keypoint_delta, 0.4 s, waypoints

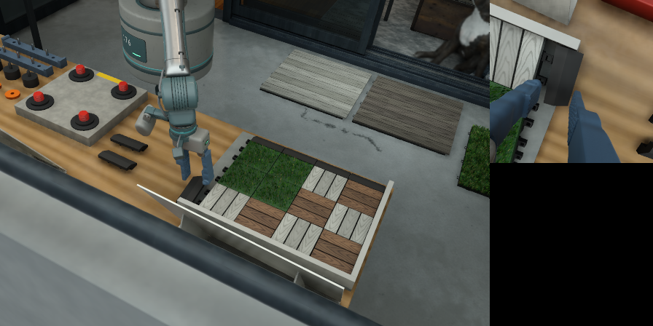R -74 868 869, 8 100 -3, -92 8 38, 48. Base. Camera 919, 6 68 73, 100 -8 0

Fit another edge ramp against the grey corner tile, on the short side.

R500527500500499500500499500 B500500500
